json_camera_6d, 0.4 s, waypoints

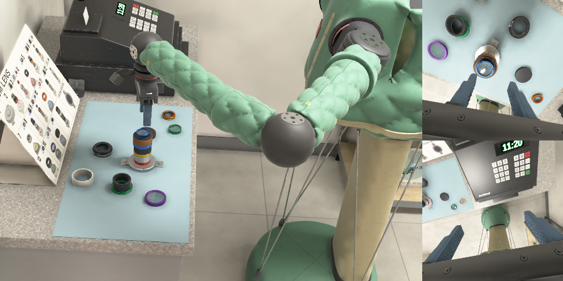R -119 -587 2007, -8 80 60, 4 -60 80, 110. L -181 -71 1834, -8 80 60, -22 -60 77, 56. Camera 1214, 8 -80 -60
{"right": {"position": [-0.119, -0.587, 2.007], "rotation": [-0.996, -0.084, -0.015, 0.039, -0.600, 0.799], "gripper": 0.110}, "left": {"position": [-0.181, -0.071, 1.834], "rotation": [-0.973, 0.066, -0.221, -0.215, -0.603, 0.768], "gripper": 0.056}}

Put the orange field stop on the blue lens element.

{"right": {"position": [-0.119, -0.587, 2.008], "rotation": [-0.996, -0.084, -0.015, 0.038, -0.598, 0.800], "gripper": 0.110}, "left": {"position": [-0.159, -0.113, 1.911], "rotation": [-0.986, 0.026, -0.167, -0.149, -0.603, 0.784], "gripper": 0.056}}
